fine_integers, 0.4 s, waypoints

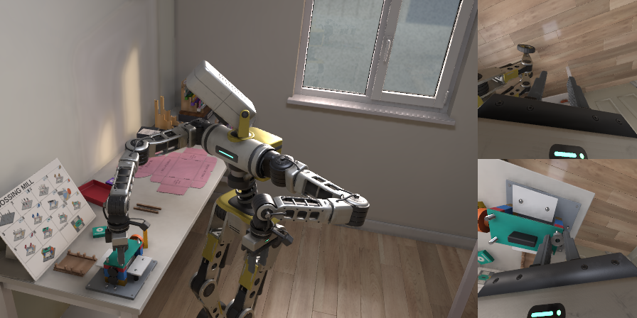R 553 -36 128, 0 0 -100, 50 86 0, 24. L 330 370 229, 0 -2 -100, 100 0 0, 40. Base. Camera 1121 989 1072, -66 -61 -44, -70 72 6
55310,-3556,12790,8170,30289,-3,2363,33044,36997,22894,22117,22175,-189,4032,0,0,0

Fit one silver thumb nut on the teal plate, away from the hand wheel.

55313,-3555,12333,8161,30283,-2,1328,33061,36969,22901,22118,22173,-188,4032,0,4,3
